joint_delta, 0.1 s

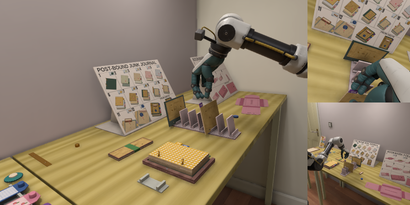R joints 21 12 95 -1 -91 41, 511 -330 933, -6 20 -98, 75 -64 -18, 15, tips 15 32 124, 24 62 125, 6 62 125, -10 40 66, -21 39 60. Torso joints 425. Base. Camera 437 377 1092, 33 -91 -25, -94 -32 -5

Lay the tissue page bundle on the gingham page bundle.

R464552525553554429501t500500500i500500500m501501500r500500500l500500500 B500500500
